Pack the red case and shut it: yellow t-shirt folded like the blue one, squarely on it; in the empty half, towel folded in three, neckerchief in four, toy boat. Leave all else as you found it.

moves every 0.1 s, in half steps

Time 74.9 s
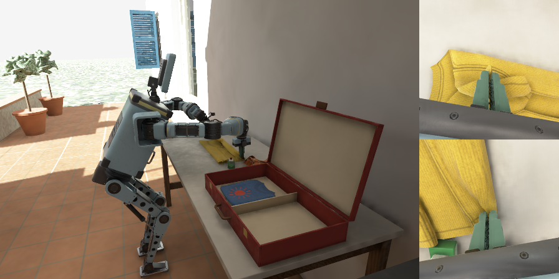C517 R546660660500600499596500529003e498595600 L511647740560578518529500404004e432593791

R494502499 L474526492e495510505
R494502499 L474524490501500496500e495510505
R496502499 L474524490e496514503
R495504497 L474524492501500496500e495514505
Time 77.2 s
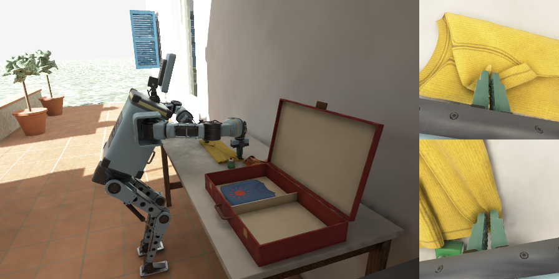C517 R542662659499600499596501529014e498596598 L491657734564575519529500404004e429599793

R491500497
R489502496500500500510
R489500496
R489500498500500500504
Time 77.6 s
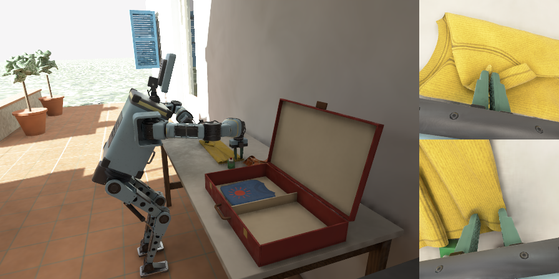C517 R540662658499600499596501529033e498596596 L491657734564575519529500404004e429599793

R492498499
R494494499
R494478499
R494460499
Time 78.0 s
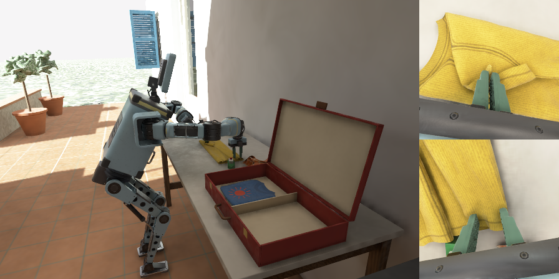C517 R539658658499600499596501529034e498595594 L491657734564575519529500404004e429599793

R492450501
R491446506500500500503e500470498
R489444510e498466498
R486442514
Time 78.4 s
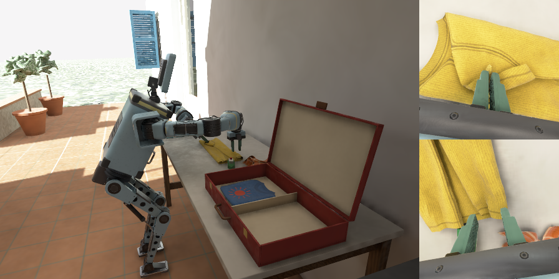C517 R537647659500600499596501529037e498589593 L491657734564575519529500404004e429599793

R483438519
R481438523
R482436525
R480434528
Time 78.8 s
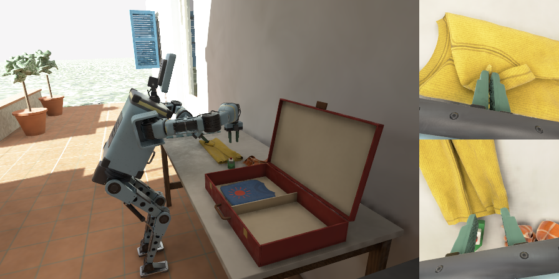C517 R532633664499600499596501529037e497583596 L491657734564575519529500404004e429599793

R480434526500502500500e497464519
R480432526500502500503e495460519
R480434528e496466523
R480438528e496472525
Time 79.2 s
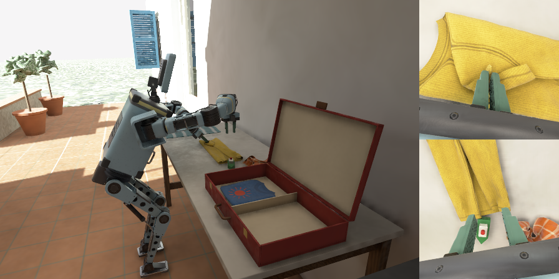C517 R528619670500600499596501528040e497576600 L491657734564575519529500404004e429599793

R482440525e493468521
R481444523e494470523
R483446521e493474521
R483450521e491472520
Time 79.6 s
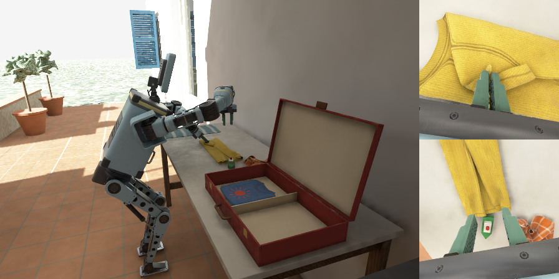C517 R524607674499600499596501529040e495569605 L491657734564575519529500404004e429599793

R485452521502500500500
R486458516
R493476509
hold
